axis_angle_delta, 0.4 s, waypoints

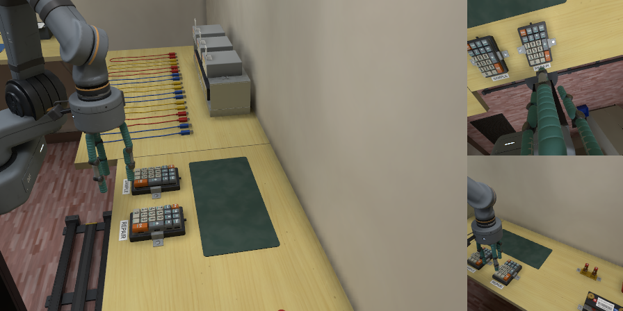R 345 -61 161, 1 0 -100, 50 -87 1, 60. Base. Camera 486 -831 687, 14 83 -54, 98 -17 -1

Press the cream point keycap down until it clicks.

position: -0.7 0.2 1.1; rotation: 0.56 0.82 -0.11 0.6; gripper: 9.0
